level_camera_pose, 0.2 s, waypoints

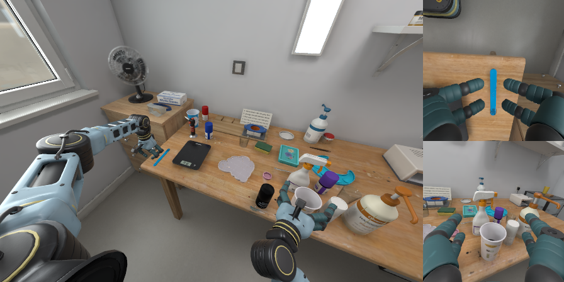R 288 410 222, 73 14 67, 69 -15 -71, 104, tips 19 -60 131, 19 60 131, -19 60 131, -19 -60 131. L -323 554 544, 0 100 0, -94 0 35, 25, tips 19 21 109, 19 -21 109, -19 -21 109, -19 20 109. Base. Head 23 39. Camera 618, 0 63 78, 100 0 0
R572603306573514567569485429104t500500500i500500500m500500500r500500500 L419639386500600500406500535025t500500500i500500500m500500500r500500500 B500500500 E500500

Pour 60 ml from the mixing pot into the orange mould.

R571617302568536564569497428104 L419639386500600500406500535026
